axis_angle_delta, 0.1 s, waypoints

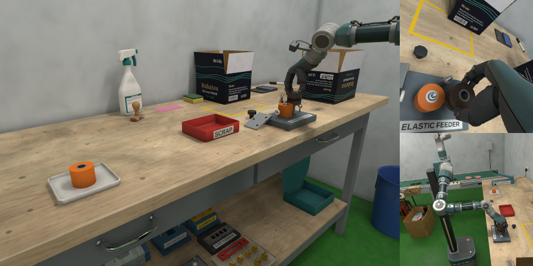R 391 -535 111, 0 1 -100, 82 -57 -1, 43, tips 15 18 124, 23 76 125, 6 76 125, -10 41 58, -21 40 52. Base. Camera 47 443 317, 60 -72 -35, -77 -63 -2

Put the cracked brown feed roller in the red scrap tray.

position: 1.6 2.8 4.2; rotation: -0.74 0.52 0.42 0.2; gripper: 2.8; thumb: 0.1 1.6 -0.3; index: -0.1 -0.9 -0.1; middle: 0.0 -0.8 -0.2; ring: 0.0 0.1 -0.1; little: 0.0 0.0 0.0
base: 0.0 0.0 0.0
